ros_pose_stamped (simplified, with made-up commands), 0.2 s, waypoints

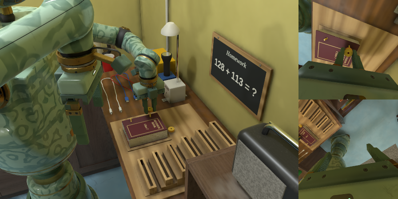R 322 -257 397, 0 0 -100, 0 -100 0, 110. L 391 178 100, 0 -1 -100, 87 49 -1, 23. Base. Camera 496 -683 738, -10 82 -56, 99 9 -5
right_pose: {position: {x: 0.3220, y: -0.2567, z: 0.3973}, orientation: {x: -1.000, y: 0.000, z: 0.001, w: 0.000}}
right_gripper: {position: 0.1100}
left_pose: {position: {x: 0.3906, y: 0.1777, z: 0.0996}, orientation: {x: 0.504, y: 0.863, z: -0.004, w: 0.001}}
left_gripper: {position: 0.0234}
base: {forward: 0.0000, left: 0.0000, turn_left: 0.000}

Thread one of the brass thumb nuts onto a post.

right_pose: {position: {x: 0.3221, y: -0.2568, z: 0.3973}, orientation: {x: -1.000, y: 0.000, z: 0.000, w: 0.000}}
left_pose: {position: {x: 0.3900, y: 0.1794, z: 0.0962}, orientation: {x: 0.466, y: 0.885, z: -0.001, w: 0.003}}
left_gripper: {position: 0.0176}
